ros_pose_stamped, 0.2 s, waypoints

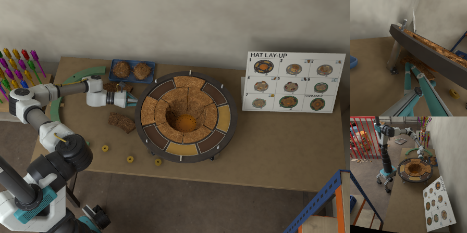R 171 -688 36, -67 -72 -18, -71 69 -9, 48, tips 0 79 173, -2 8 213, 0 -3 212. Base. Camera -634 -74 1748, 35 -32 -88, -70 -71 -2
pose: {position: {x: 0.1711, y: -0.6882, z: 0.0359}, orientation: {x: 0.273, y: -0.718, z: 0.281, w: 0.576}}
gripper: {position: 0.0478}
thumb: {thumb_x: 0.0000, thumb_y: 0.0790, thumb_z: 0.1726}
index: {index_x: -0.0015, index_y: 0.0084, index_z: 0.2132}
middle: {middle_x: -0.0002, middle_y: -0.0033, middle_z: 0.2124}
base: {forward: 0.0000, left: 0.0000, turn_left: 0.000}

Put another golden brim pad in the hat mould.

pose: {position: {x: 0.1443, y: -0.7169, z: 0.0343}, orientation: {x: 0.274, y: -0.718, z: 0.281, w: 0.575}}
gripper: {position: 0.0457}
thumb: {thumb_x: 0.0000, thumb_y: 0.0792, thumb_z: 0.1724}
index: {index_x: -0.0036, index_y: 0.0061, index_z: 0.2125}
middle: {middle_x: 0.0001, middle_y: -0.0012, middle_z: 0.2127}
base: {forward: -0.0001, left: -0.0001, turn_left: 0.000}
